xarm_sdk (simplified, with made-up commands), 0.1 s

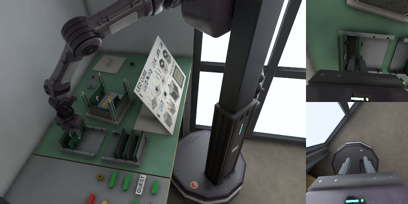R -40 -258 592, 0 0 -100, -100 0 0, 40. L 245 648 876, 0 0 -100, -78 -63 0, 11. Base. Camera -521 695 1724, 59 -37 -72, -59 -80 -8
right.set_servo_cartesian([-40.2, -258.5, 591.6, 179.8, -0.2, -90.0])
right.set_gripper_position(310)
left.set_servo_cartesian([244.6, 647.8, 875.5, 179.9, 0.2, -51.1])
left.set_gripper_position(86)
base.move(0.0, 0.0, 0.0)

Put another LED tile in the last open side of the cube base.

left.set_servo_cartesian([244.9, 647.6, 892.2, 180.0, 0.2, -51.1])
left.set_gripper_position(0)
base.move(-0.1, 0.0, 0.0)
